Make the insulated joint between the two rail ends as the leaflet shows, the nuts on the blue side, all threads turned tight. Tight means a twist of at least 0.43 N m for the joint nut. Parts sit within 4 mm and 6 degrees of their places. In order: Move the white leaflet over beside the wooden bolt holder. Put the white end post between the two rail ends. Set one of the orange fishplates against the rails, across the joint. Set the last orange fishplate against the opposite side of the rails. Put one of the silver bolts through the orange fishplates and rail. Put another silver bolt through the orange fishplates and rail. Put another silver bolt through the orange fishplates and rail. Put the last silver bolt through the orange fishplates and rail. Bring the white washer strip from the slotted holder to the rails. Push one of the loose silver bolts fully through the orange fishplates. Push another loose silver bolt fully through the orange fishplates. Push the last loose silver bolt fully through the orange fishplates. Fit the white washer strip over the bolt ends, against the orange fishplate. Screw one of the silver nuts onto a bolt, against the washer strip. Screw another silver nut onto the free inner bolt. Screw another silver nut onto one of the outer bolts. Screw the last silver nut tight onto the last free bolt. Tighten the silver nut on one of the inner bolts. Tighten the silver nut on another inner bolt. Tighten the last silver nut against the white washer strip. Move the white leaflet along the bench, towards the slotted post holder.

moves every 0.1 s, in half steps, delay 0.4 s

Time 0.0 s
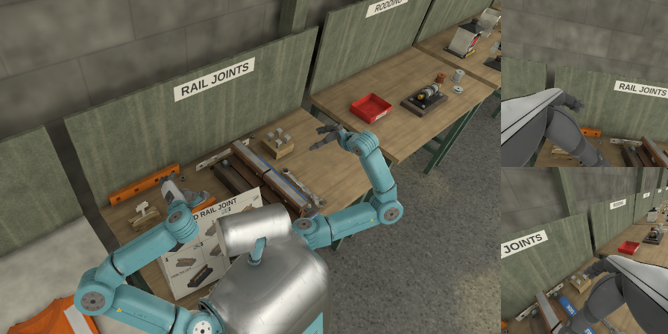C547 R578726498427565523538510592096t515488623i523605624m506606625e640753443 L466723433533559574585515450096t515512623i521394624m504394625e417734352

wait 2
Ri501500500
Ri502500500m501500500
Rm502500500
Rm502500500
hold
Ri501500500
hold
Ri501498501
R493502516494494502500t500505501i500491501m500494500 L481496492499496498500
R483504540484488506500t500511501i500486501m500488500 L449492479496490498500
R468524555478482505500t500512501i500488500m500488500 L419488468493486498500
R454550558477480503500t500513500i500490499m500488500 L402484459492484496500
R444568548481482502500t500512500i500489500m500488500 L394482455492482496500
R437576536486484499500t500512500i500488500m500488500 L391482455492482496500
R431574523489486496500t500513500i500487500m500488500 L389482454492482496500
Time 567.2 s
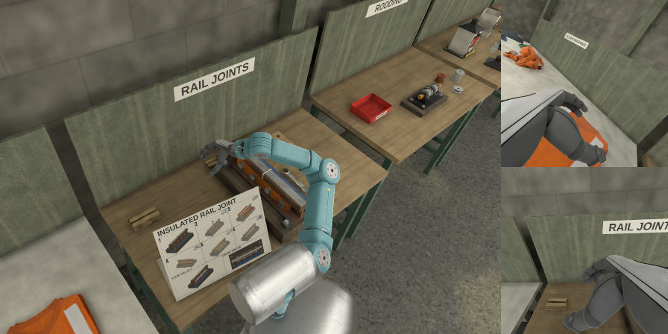C547 R481730466438573472463503593070t515504624i524589626m506589625e582734463 L398787325484526595599500517072t515497625i524410625m506410625e477795231

hold
hold
hold
hold
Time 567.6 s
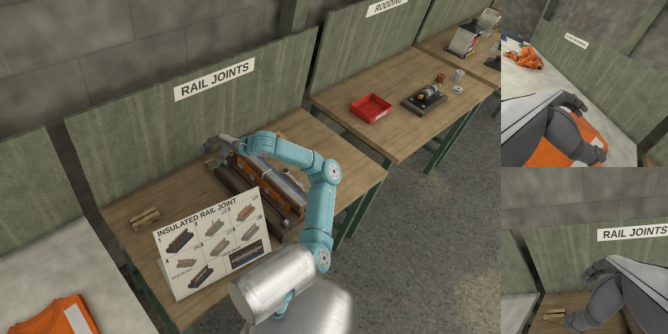C547 R482727468433570476466500594070t515504624i524589626m506589625e583735463 L398787325484526595599500517072t515497625i524410625m506410625e477795231

hold
hold
hold
hold
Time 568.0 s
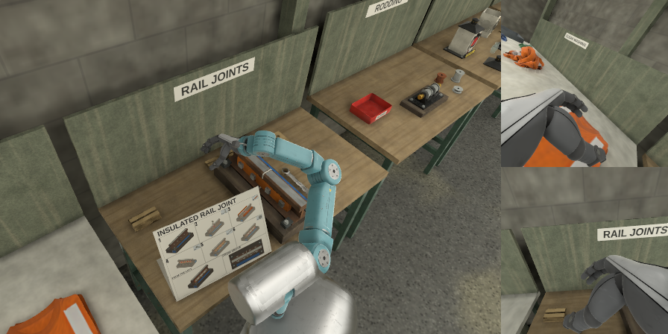C547 R481727468433571476466500594070t515504624i524589626m506589625e583734463 L398787325484526595599500517072t515497625i524410625m506410625e477795231

hold
hold
hold
hold
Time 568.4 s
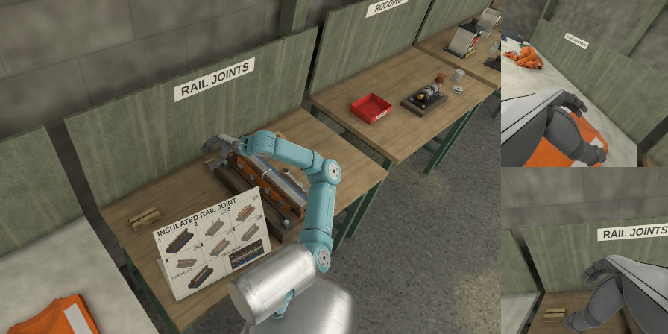C547 R481727468433571476466500594070t515504624i524589626m506589625e583734463 L398787325484526595599500517072t515497625i524410625m506410625e477795231

done
